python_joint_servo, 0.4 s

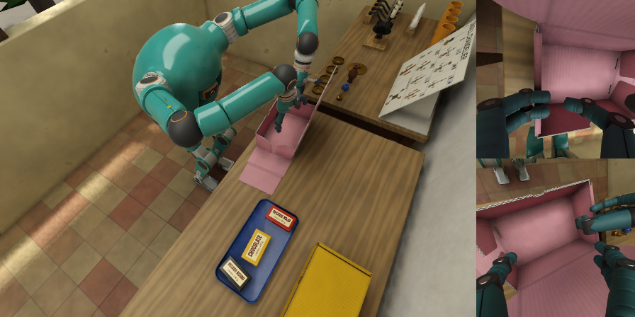R joints 134 59 -81 95 114 -74 -12, 533 -19 135, 5 35 -94, 20 91 35, 120, tips 0 -70 145, 12 68 147, -12 68 147. L joints 134 68 -89 107 -67 72 -21, 501 87 83, 2 -24 -97, 6 -97 24, 17, tips 0 20 129, 12 -15 126, -12 -15 125. Torso joints 322. Base. Camera 715 -605 785, -32 43 -84, 85 52 -6
right.servo_j([2.340, 1.022, -1.406, 1.655, 1.994, -1.292, -0.210])
right.gripper.move(0.120)
right.move_thumb(0.000, -0.070, 0.145)
right.move_index(0.012, 0.068, 0.147)
right.move_middle(-0.012, 0.068, 0.147)
left.servo_j([2.344, 1.179, -1.546, 1.864, -1.177, 1.259, -0.360])
left.gripper.move(0.017)
left.move_thumb(0.000, 0.020, 0.129)
left.move_index(0.012, -0.015, 0.126)
left.move_middle(-0.012, -0.015, 0.125)
torso.move(0.322)
base.move(0.000, 0.000, 0.000)

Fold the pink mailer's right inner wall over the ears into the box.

right.servo_j([2.339, 1.018, -1.406, 1.645, 1.995, -1.295, -0.217])
right.move_thumb(0.000, -0.069, 0.146)
left.servo_j([2.309, 1.175, -1.559, 1.871, -1.189, 1.219, -0.367])
left.gripper.move(0.030)
left.move_thumb(0.000, 0.019, 0.129)
left.move_index(0.012, -0.027, 0.136)
left.move_middle(-0.012, -0.027, 0.138)
torso.move(0.321)
